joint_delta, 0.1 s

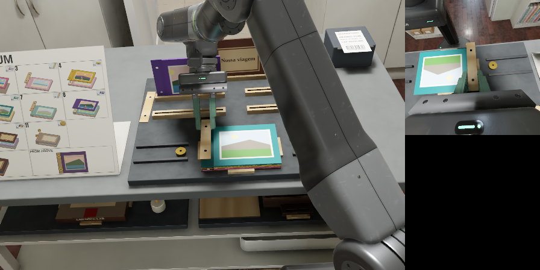R joints -29 56 60 19 97 28, 497 252 961, -61 2 -79, 4 100 0, 23. Torso joints 497. Base. Camera -198 222 1586, 72 4 -69, -2 -100 -8

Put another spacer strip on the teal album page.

R501503497503504498478 B500500500
